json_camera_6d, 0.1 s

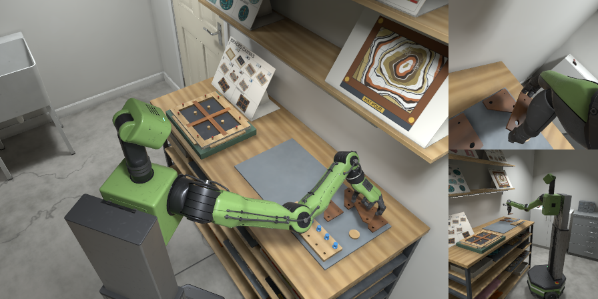R 534 211 1434, 6 72 69, 80 38 -46, 79, tips 15 1 125, 24 94 125, 6 94 125, -10 43 56. Base. Camera 1294, -6 -72 -70
{"arm": {"position": [0.534, 0.211, 1.434], "rotation": [0.595, -0.578, 0.559, 0.802, 0.376, -0.464], "gripper": 0.079, "thumb": [0.015, 0.001, 0.125], "index": [0.024, 0.094, 0.125], "middle": [0.006, 0.094, 0.125], "ring": [-0.010, 0.043, 0.056]}, "base": [0.000, 0.000, 0.000]}

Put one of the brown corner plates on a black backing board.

{"arm": {"position": [0.535, 0.211, 1.434], "rotation": [0.595, -0.578, 0.559, 0.802, 0.377, -0.464], "gripper": 0.064, "thumb": [0.015, 0.013, 0.125], "index": [0.023, 0.088, 0.126], "middle": [0.006, 0.089, 0.125], "ring": [-0.010, 0.042, 0.056]}, "base": [0.000, 0.000, 0.000]}
